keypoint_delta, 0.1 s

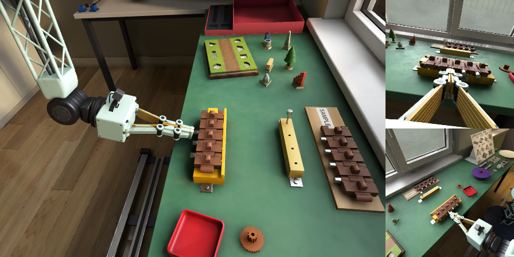R -60 492 493, 95 29 -10, -11 0 -99, 0. Base. Camera 527, -6 70 71, 100 8 0

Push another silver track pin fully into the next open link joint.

R509500499501501505501501496 B500500500
